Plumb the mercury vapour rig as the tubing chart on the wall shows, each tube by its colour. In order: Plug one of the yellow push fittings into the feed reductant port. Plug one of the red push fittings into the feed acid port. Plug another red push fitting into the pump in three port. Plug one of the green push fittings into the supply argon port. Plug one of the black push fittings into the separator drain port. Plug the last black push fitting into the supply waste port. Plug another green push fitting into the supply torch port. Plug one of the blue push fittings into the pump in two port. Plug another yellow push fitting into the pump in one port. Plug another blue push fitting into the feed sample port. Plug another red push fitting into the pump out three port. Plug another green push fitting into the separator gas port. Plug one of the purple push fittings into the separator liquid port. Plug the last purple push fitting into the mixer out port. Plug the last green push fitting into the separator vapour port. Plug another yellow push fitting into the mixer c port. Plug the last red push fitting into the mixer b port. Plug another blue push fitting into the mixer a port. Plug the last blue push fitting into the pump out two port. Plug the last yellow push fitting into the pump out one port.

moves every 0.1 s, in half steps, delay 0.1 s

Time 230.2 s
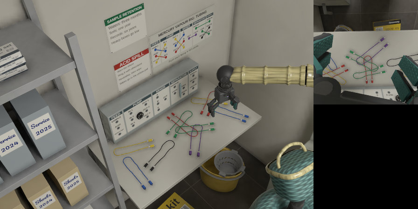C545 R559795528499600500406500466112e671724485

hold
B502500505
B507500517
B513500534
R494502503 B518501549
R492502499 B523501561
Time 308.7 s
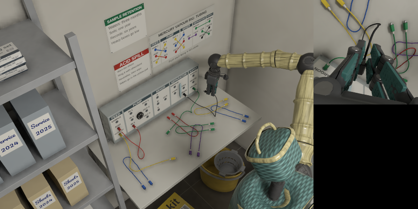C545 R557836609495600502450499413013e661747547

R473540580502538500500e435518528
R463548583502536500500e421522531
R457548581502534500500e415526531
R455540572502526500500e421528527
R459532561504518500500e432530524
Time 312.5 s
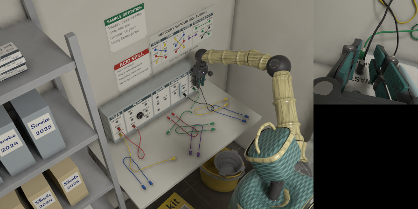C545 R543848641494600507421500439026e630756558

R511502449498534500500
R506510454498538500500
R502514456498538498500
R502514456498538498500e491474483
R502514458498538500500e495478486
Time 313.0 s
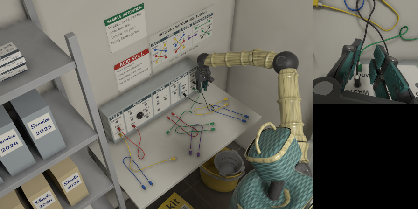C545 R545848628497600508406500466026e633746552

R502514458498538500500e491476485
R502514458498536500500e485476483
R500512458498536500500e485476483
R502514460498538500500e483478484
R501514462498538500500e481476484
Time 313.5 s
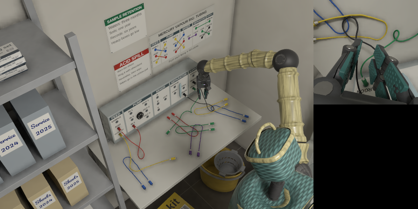C545 R545852617499600508400499500026e631740548

R503516462498536500500e479478482
R501514462498536500500e479478482
R501514464498536500500e479482484
R501514464498538500500e477480482
R503514466498538500500e479480482
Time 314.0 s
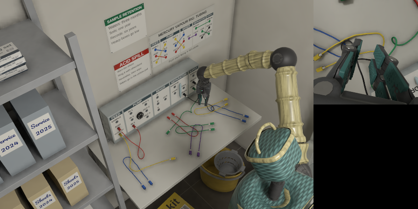C545 R546856608501600506405499531026e626734543

R503512464498536500500e477480482
R503514466498536500500e477482482
R503516466498536500500e477484482
R505514468498538500500e477482482
R505514466500538500500e477482482
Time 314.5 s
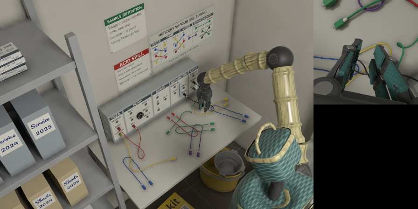C545 R546861598503600504423500564026e619729538

R505514468500536502500e477482482
R505514468500536502500e478484480
R505514470498538500500
R507514468498538500500
R507514470500536502500
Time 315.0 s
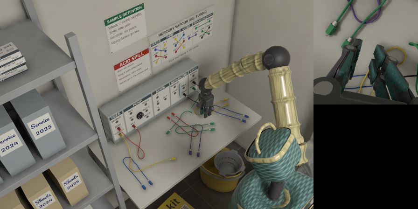C545 R548865590503600502450500587026e613724533

R509514469500536502500
R509514471500534500500e481490484
R508516477500530500500e483494488
R506518482500522500500
R503516488498514500500
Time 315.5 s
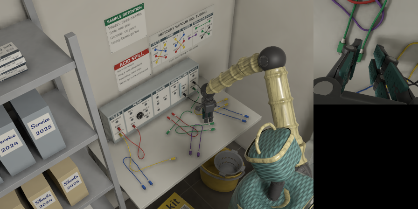C545 R550869582502600501480499598026e607721528

R501510494
hold
R500500500
hold
R500502500
R498516500502498500500
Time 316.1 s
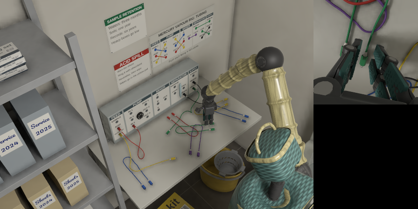C545 R550871581502600500486500599026e605721528

R498532502502496502500
R496536502
R498530500
R500516500
hold
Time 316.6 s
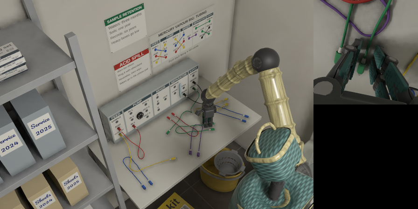C545 R549879581501600501485500599026e601725531

hold
R500500498500500498490
R500500498500500498490
R500500500500500500478
R500500500
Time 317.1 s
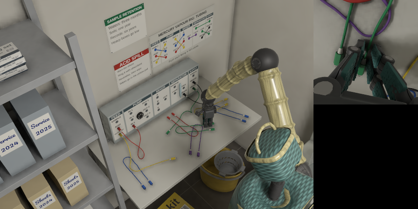C545 R550879581502600501485499599015e601725531

hold
hold
hold
hold
R496476496500494500500e516490495
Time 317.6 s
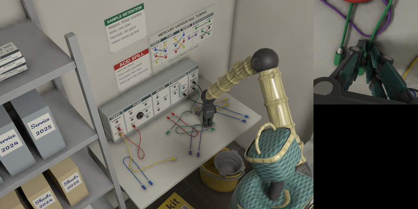C545 R550879581501600501485499599013e601725531

R493450493500486500500e531478485
R491422489500480500500e542466474
R487406487500476500500e549462466
R485396487500472500500e553462465
R487396487498472498500e555466467
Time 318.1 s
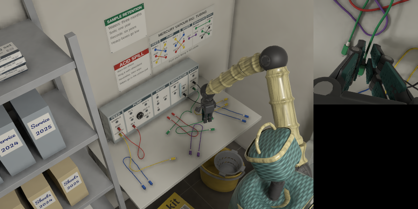C545 R548864579501600501471499596013e610718526

R489394487498472498500e555470469
R489396487498472500500e553474469
R487396487498472500500e551478470
R487396487500474500500e546482474
R487394487500474500500e544484476
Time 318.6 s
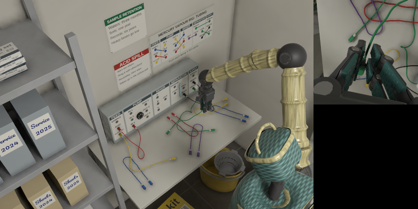C545 R545836576501600501448499585013e624710516

R489396489500472500500e540486479
R489396489500472500500e538490481
R489396489498472498500e532492483
R489398489498472498500e527494484
R489398489500474500500e523494486
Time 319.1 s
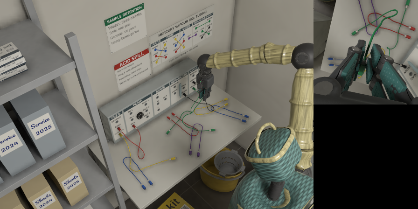C545 R542807573501600502427499569013e635706510

R489394489500472500500e521494488
R489396489500472500500e515496489
R489396489500472500500e511496491
R489398489498474498500e507496493
R491396491498472498500e501496494
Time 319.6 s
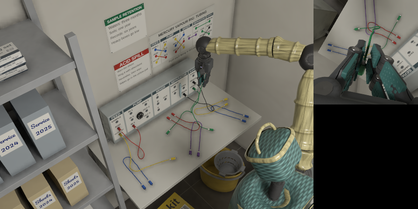C545 R539779570500600502412499548013e641705506

R491398491500472500500e497498494
R491404491500476500500e494498495
R491414491500478500500
R492438495500484500500
R494462497500490500500
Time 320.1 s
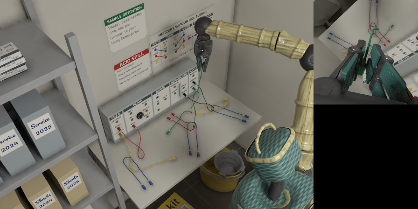C545 R537753568500600502403499526013e640704505

R496482498
R498494498500498500500
hold
hold
hold
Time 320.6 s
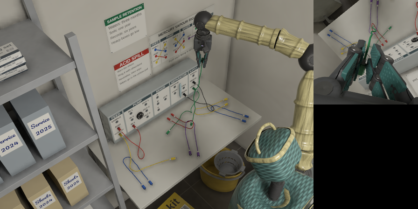C545 R537747567500600502402499521013e639703504

hold
R500500500
hold
hold
R481498490500494500500
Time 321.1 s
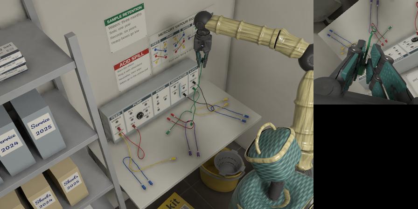C545 R537747567500600502402499521013e639703504

R461498483500486500500
R440498473500480498500e459502510
R425498465500474498500
R419498463500470500500
R419498463500472502500
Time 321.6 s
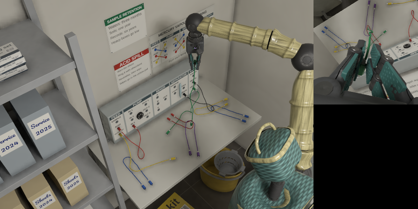C545 R525747562500600502400500507013e631703506

R427496467500474502500e447506509
R438496474500478502500
R457500482498484500500
R473498486498490500500
R487498491
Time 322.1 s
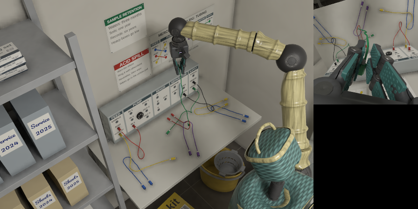C545 R507746555500600502401500485013e617704507

R496498498500498502500
R500500500
hold
hold
hold
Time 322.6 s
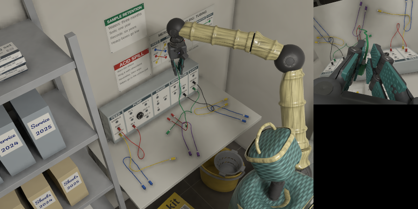C545 R506746554499600501402499483013e616705507

hold
hold
hold
hold
hold
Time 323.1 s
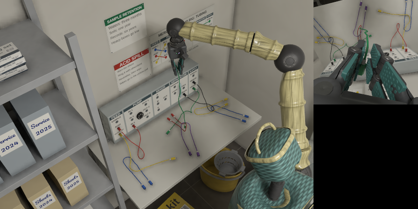C545 R505746554499600501401499483013e616705507

hold
hold
hold
hold
hold
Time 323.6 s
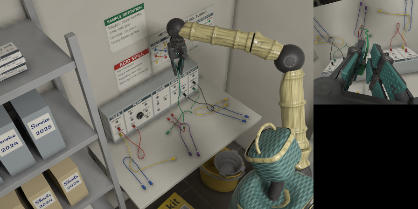C545 R505746554499600501401499483013e616705507

hold
hold
hold
hold
hold
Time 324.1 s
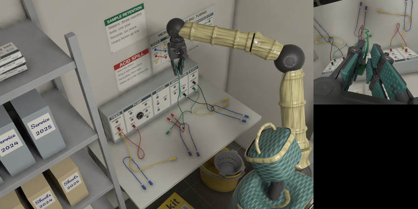C545 R505746554499600501401499483013e616705507

hold
R494500495500492500500
R489500493500482500500
R485502491500472500500
R481504490500464500500
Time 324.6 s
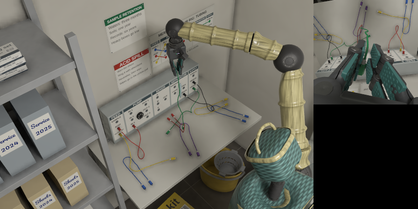C545 R504746553499600501403499474013e615705508

R479504490500462500500e488514521
R477504490500462500500e488514523
R477504490500462500500e488514519
R479504488500462500500e486514517
R479504490500462500500e486514517
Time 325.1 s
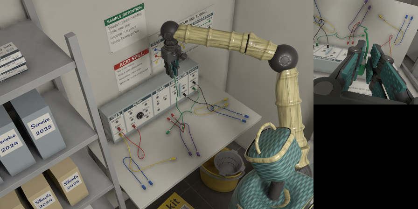C545 R498748551499600501419500442013e612708513

R477502492500462500500
R477504492500464500500
R477504492500464500500
R475502492500462502500
R474504494500462502500
